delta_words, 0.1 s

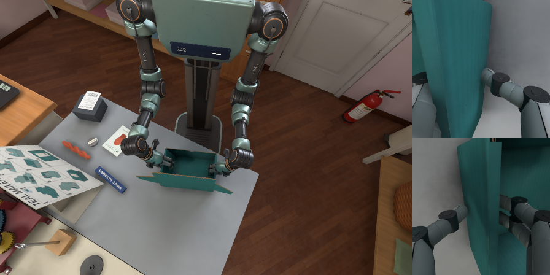R -137 871 270, 39 92 -4, 92 -39 -8, 32, tips 0 -25 145, 12 24 147, -12 24 147. L 101 892 245, -34 94 1, 94 34 -8, 2, tips 0 7 141, 12 -13 146, -12 -13 146. Base. Camera 914, 6 90 44, 100 -7 0

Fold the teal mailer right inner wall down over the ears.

R right 4 down 12 near 1 tipleft 1 close 5t500502500i500497499m500497499 L left 2 down 11 away 4 tipaway 1 close 2t500481489i500521490m500522489 B500500500
